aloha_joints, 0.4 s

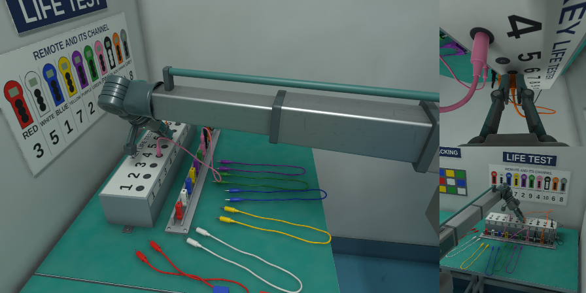R joints -82 91 226 226 -40 -96 93, 323 859 121, 63 -18 -76, 25 97 -2, 11. Torso joints 579. Base. Camera -385 571 538, 83 15 -53, 16 -99 -4
[-1.426, 1.597, 0.226, 0.226, -0.706, -1.677, 1.626, 0.11, 0.579, 0.000, 0.000, 0.000]

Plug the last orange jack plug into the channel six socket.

[-1.425, 1.587, 0.226, 0.226, -0.700, -1.672, 1.630, 0.00, 0.578, 0.000, 0.000, 0.000]
